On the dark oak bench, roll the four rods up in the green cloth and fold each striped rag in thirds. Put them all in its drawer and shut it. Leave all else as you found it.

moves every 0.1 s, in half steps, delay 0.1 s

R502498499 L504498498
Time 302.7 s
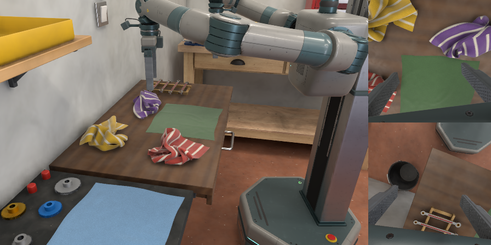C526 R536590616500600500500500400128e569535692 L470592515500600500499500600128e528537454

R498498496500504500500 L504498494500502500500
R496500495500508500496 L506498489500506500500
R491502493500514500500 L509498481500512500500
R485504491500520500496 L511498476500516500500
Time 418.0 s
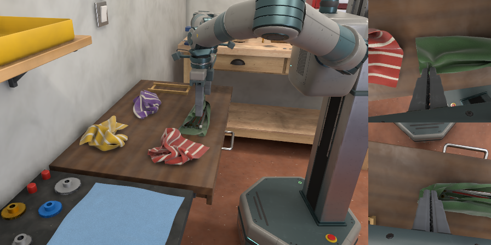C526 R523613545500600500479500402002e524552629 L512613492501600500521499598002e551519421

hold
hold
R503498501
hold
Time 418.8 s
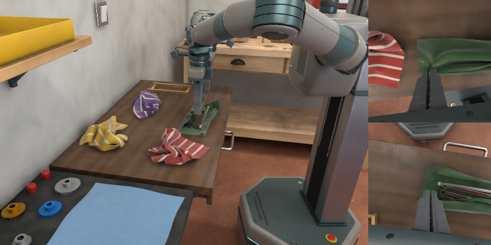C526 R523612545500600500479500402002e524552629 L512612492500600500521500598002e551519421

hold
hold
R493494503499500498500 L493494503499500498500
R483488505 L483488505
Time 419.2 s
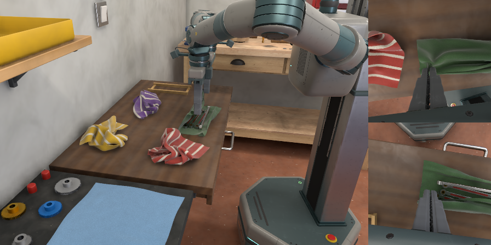C526 R523612545500600500479500402002e524552630 L512612492500600500521500598002e551519421

R469482509498500496500 L469482509498500496500
R459478511500500494500 L459478511498500494500
R451476512499500492500 L451476512499500492500
R447476514499500492500 L446478512499500492500
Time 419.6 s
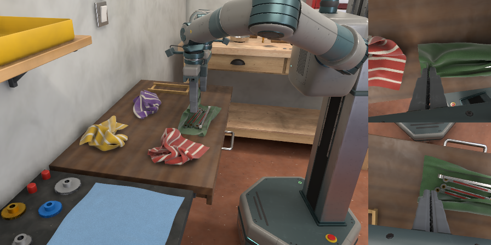C526 R518610546503600500480500402002e524551630 L506610493503600500521500598002e548518426

R445480514498500494500 L446482512499500492500e467502546
R447484514498500494500 L448486511497500493500
R447492514497500493500 L449492513497500493500
R449500513499500492500 L449500513497500493500
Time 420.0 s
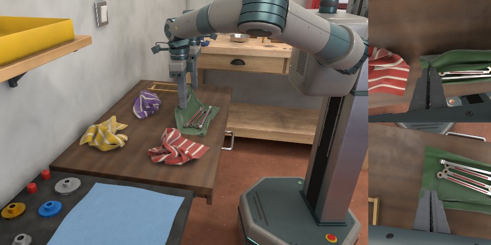C526 R509607548507600499480500402002e524551631 L498607495508600499521499598002e544519431

R447510514499500492500 L447510514499500492500
R447518514499502492500 L446518512498500490500
R447524514499502492500 L449524513498500490500
R451526512499500492500 L451528512496500491500
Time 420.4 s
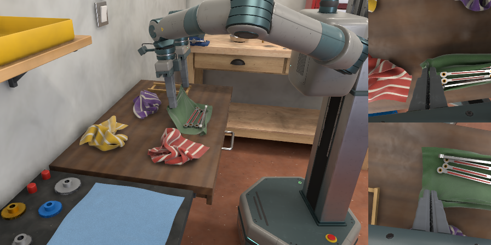C526 R499609550514599497479500402002e523553629 L488609497514599498521499598002e537524441

R454528510499500492500 L455530512496500491500
R459530511496500491500 L459530511497500493500e465536560
R463534511496500491500 L464534508499500492500e468538557
R467538509499500492500 L468536507499500492500
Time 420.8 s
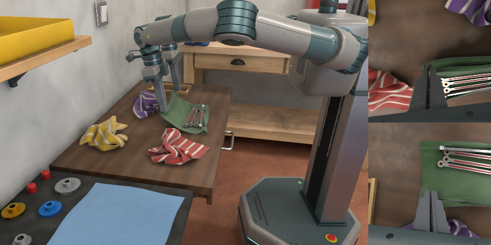C526 R492613551519598496479500402002e523556627 L481613498520598496521500598002e532528448

R471542508499500492500 L471542508498500490500
R473546507499500492500 L474546506496500491500
R474548506499500492500 L477548507496500491500
R479546507499500492500 L479546507497500493500
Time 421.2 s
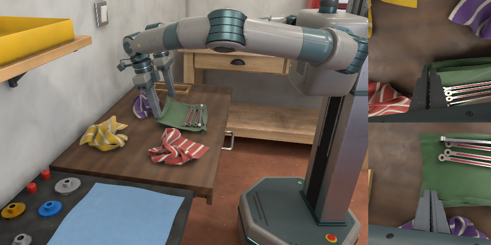C526 R486621553525597495479500402002e522562622 L475622499526596495521499598003e527537458

R484540504498500494500 L483540505498500494500
R487530505498500496500 L488530503498500496500
R493518503 L494518502
R498508501499500498500
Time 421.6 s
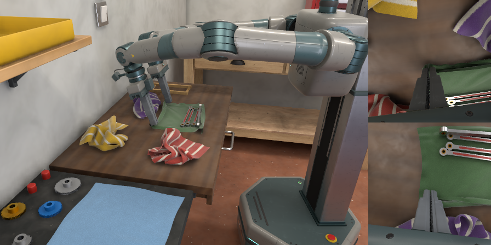C526 R483628553529595494479500402002e522565620 L472628500530595494521500598003e525543463

hold
hold
hold
hold
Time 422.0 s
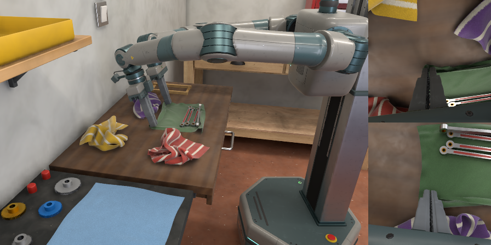C526 R483629554530595494479500402002e522565619 L472629500530595494521500598003e524544464

hold
hold
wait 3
R502498504500500500510 L500498500499500498506
R500498506500500500513 L498498496499500498512
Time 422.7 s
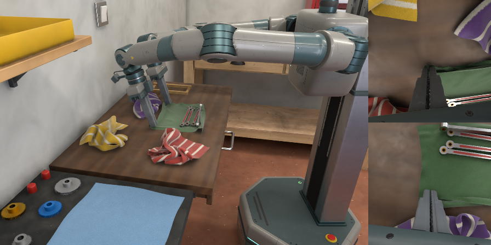C526 R483629554530595494479500402002e522565619 L472629500530595494521500598003e524544464

R500498511 L496498495
R499498513500500500508 L497498493500500500508
R499498513 L496498491
R501496513500500500507 L496498491501500502507
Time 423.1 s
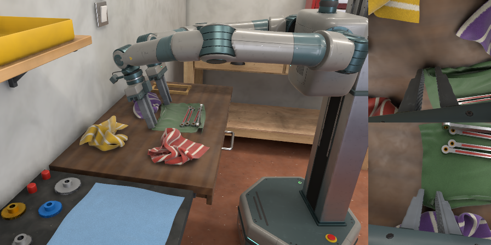C526 R482629555530595494479500402023e522565620 L471629499531595494521500598022e524545465

R501496513 L495496489
L497496488
R502488506501502502500 L499488487499500503500
R505476502502504506500 L502480488500500504500
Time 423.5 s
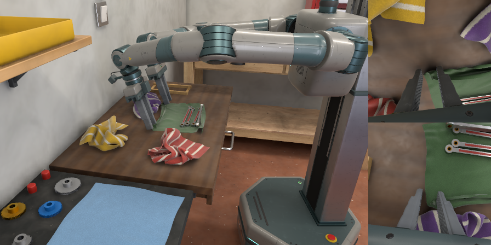C526 R482628557530595494479500402030e522565622 L470629497530595494521499598029e524545464

R509462501504506509500 L503468488501500508500e509472479
R513452499505508513500 L505458485503500512500
R514452496505510513500 L504452483504500514500
R514458496505512513500 L504452483504500514500
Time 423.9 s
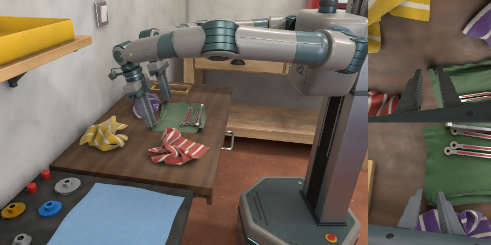C526 R483623557525597495476501403030e523561625 L470624495526597495521500598029e527538458

R514472496506516510500 L506456478503500512500
R514482496506518508500 L509460475502500510500
R515490494505520507500 L515462470502500510500
R517492489505522507500 L523462467502500510500
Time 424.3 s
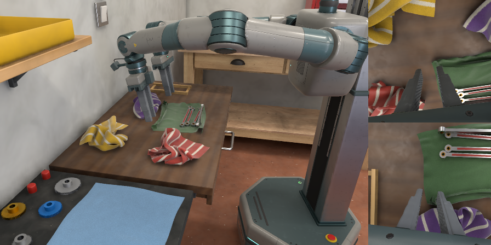C526 R485618556518598496467503406030e523558627 L470617491519598496521500598029e530532450

R517494484505526507500 L529462462502500510500e532468443
R520494481505530507500 L533462456501500508500e536468441
R521494478507534506500 L538464451503500507500e539470438
R520494476507536506500 L542466450503500507500
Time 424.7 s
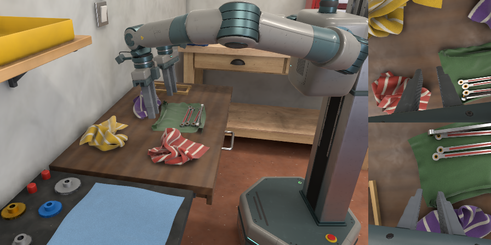C526 R487618554515599497455504411030e523557628 L474612486514599497521500598029e535528442

R521494474507538506500 L547466448503500507500
R521496472505540507500 L548466445501500508500
R522496469505542507500 L548466445501500508500
R524496468505544507500 L549468447500500506500
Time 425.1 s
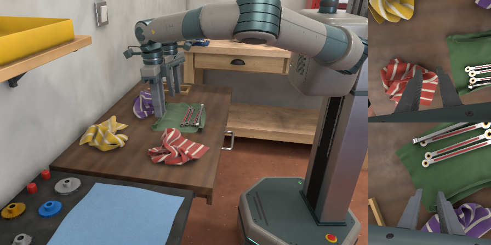C526 R491617549510599498434505425030e523556626 L482606476508600498521500598029e546522426

R523496467505544507500 L548470449500500506500
R523496467504544505500 L548472449502500506500e551488446
R523496467502544506500e495488474 L545472453502500506500
R522496465502544506500 L544474455
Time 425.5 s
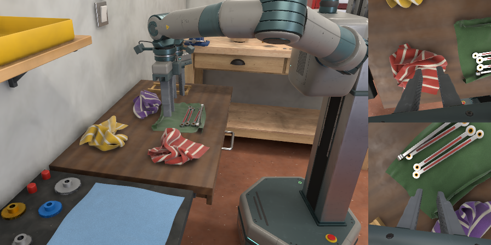C526 R494617544506600499419505441030e522555623 L489602468504600499521500598029e553520418

R522496465502544506500 L540478461500500504500
R521496467502544504500 L535480466
R519496468502542504500 L529484471499500503500
R519496468502540504500 L523484477501500502500
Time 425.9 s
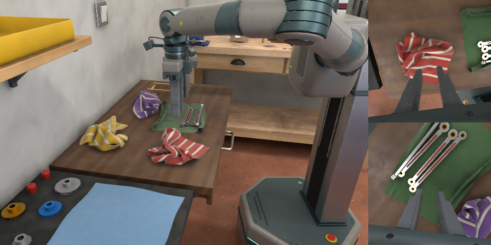C526 R498616537503600500406503467030e522552618 L496598460501600500521500598029e563520409

R517498469502540504500 L516490487
R517498469502538504504
R516498471499534503500 L504496500
R515498474499532503500
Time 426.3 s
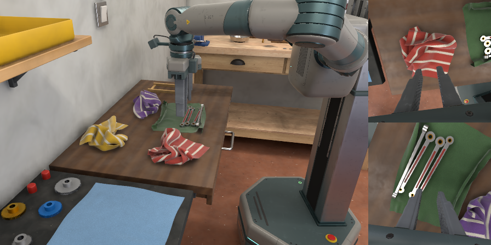C526 R500616532501600500401501486034e521552614 L498596458501600500521499598029e566520407

R514498477499528503500
R512498477501524502500
R509502481500522500500
R508510484500520500500
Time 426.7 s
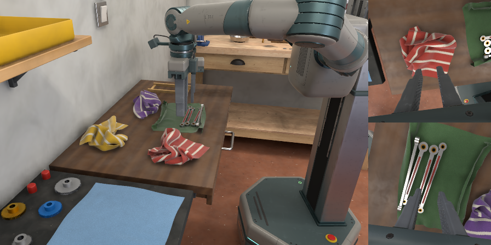C526 R502616527500600500400500505034e521551610 L498596458501600500521500598029e566520407

R508520484500518500500
R509526485500516500500
R507526486500512500500
R507524491500510500500
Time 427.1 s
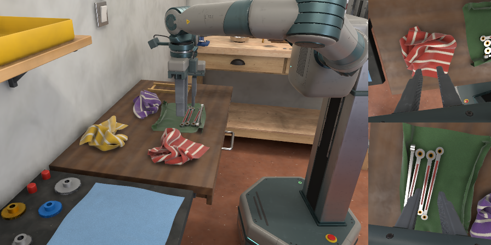C526 R503619525500600500401500514034e521553608 L498596458501600500521500598029e566520407

hold
R504506498498504501500
R502500499
hold
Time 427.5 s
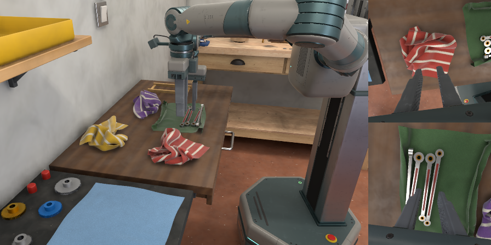C526 R504622523500600500402500519034e521555607 L498596458501600500521499598029e566520407

hold
R503508501
R503518501
R502530499
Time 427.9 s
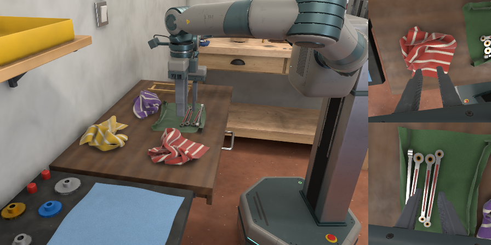C526 R504624523500600500402500519034e521556607 L498596458501600500521499598029e566520407

R502536499
R504536498
R504528500
R503516501
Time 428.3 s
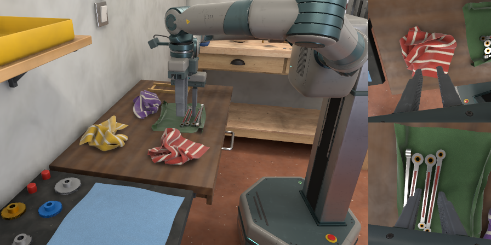C526 R504629523500600500402500519034e521558606 L498596458501600500521499598029e566520407

R503506501
hold
hold
R503498501500500500488
hold
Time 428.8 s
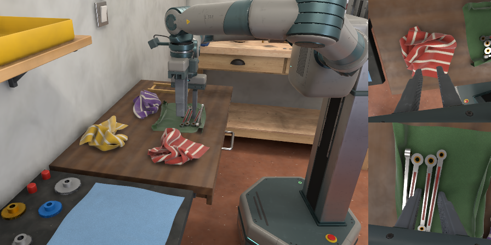C526 R504630522500600500402500519034e521560606 L498596458501600500521499598029e566520407

hold
hold
R501498502500500500486
hold
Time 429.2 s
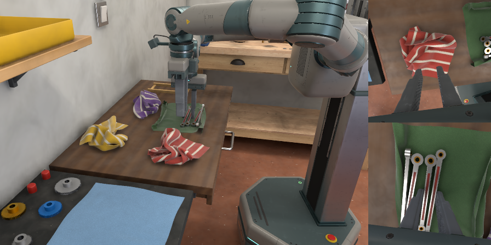C526 R504630522500600500402500519025e521560606 L498596458501600500521499598029e566520407

hold
hold
hold
hold
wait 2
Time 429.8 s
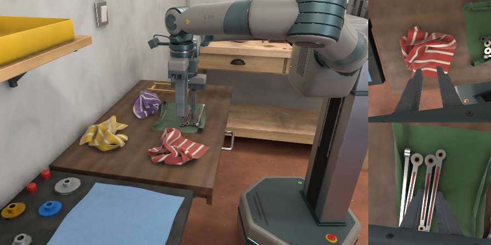C526 R504630522500600500402500519025e521560606 L498596458501600500521499598029e566520407

hold
hold
hold
hold
hold
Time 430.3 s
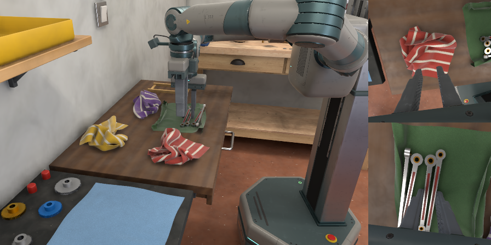C526 R504630522500600500402500519025e521560606 L498596458501600500521499598029e566520407

hold
hold
hold
hold
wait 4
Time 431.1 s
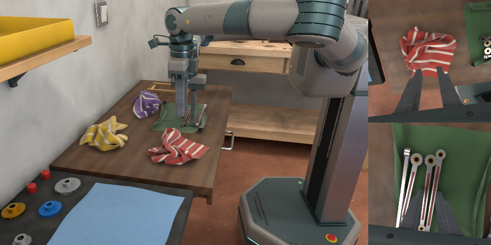C526 R504630522500600500402500519025e521560606 L498596458501600500521499598029e566520407

hold
hold
hold
hold
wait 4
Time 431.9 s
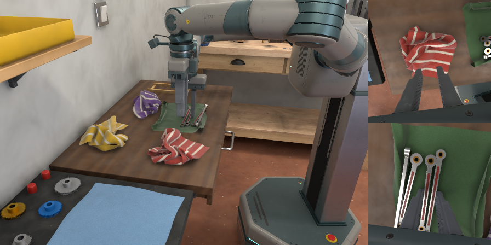C526 R504630522500600500402500519025e521560606 L498596458501600500521499598029e566520407

hold
hold
hold
hold
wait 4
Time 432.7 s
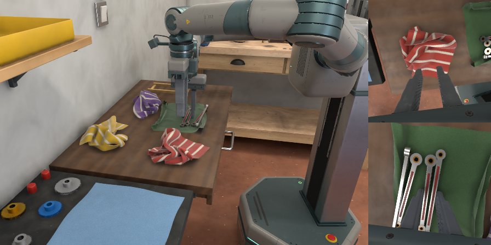C526 R504630522500600500402500519025e521560606 L498596458501600500521499598029e566520407

hold
hold
hold
hold
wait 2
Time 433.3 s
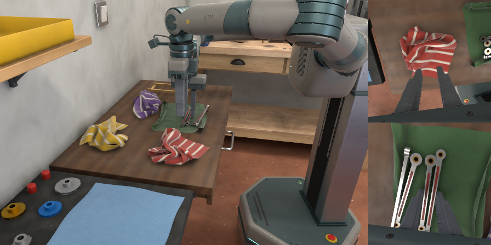C526 R504630522500600500402500519025e521560606 L498596458501600500521499598029e566520407

hold
hold
hold
hold
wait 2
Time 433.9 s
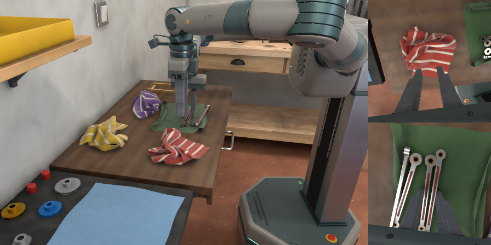C526 R504630522500600500402500519025e521560606 L498596458501600500521499598029e566520407

hold
hold
hold
hold
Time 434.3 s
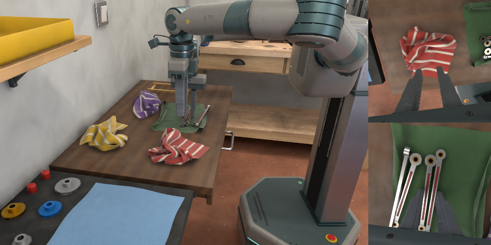C526 R504630522500600500402500519025e521560606 L498596458501600500521499598029e566520407

hold
hold
hold
hold
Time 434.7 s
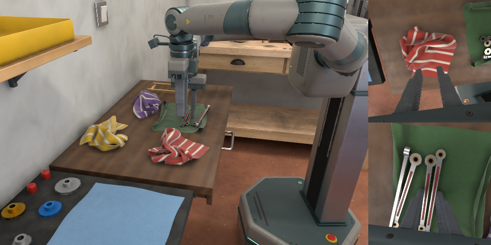C526 R504630522500600500402500519025e521560606 L498596458501600500521499598029e566520407

hold
hold
hold
hold
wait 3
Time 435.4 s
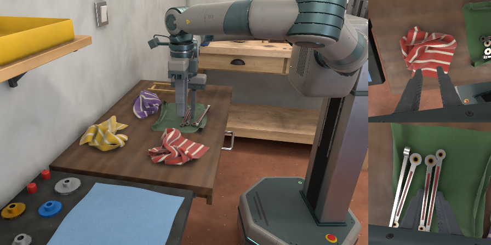C526 R504630522500600500402500519025e521560606 L498596458501600500521499598029e566520407

hold
hold
hold
hold
